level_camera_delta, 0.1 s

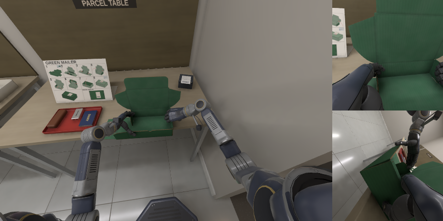R 33 602 469, -23 88 41, -96 -13 -25, 3, tips 16 42 120, 18 60 123, 4 60 123, -12 60 122, -27 62 109. L -185 559 411, 60 77 22, 23 10 -97, 96, tips 15 25 116, 21 -118 117, 3 -117 118, -15 -119 114, -29 -115 94. Base. Head -6 47. Camera 1449, 0 73 68, 100 0 0

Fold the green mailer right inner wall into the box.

R500499500500500506497t501518493i502485495m500493497r500498500l500498500 L503503499499502499500t499499500i500500500m486501499r521509501l500499499 B500500500
